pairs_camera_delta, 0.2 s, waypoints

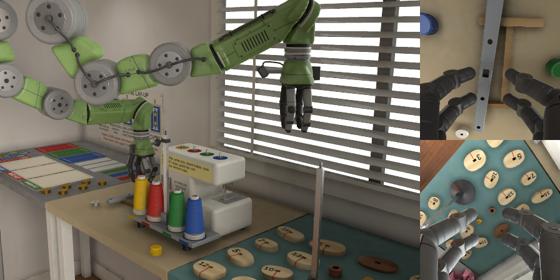R 197 -37 1153, -1 98 22, -4 -22 98, 30, tips 19 -23 147, 18 23 146, -18 23 146, -18 -23 146. L -245 141 1790, 0 98 22, 73 15 -67, 35, tips 18 25 146, 18 -26 147, -18 -25 147, -18 26 146. Base. Camera 606, 1 -98 -22

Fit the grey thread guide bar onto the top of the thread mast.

R: position x=+0 y=+0 z=+0 rotation rx=+0.1 ry=-0.2 rz=+0.0 grip=+1 index index_x=+0 index_y=+0 index_z=+0 middle middle_x=+0 middle_y=+0 middle_z=+0 ring ring_x=+0 ring_y=+0 ring_z=+0 | L: position x=-2 y=+2 z=+2 rotation rx=+0.4 ry=+1.9 rz=+0.9 grip=+1 thumb thumb_x=+0 thumb_y=+0 thumb_z=+0 index index_x=+0 index_y=-1 index_z=+0 middle middle_x=+0 middle_y=+0 middle_z=+0 ring ring_x=+0 ring_y=+1 ring_z=+0 | base forward=+0 left=+0 turn_left=+0.0
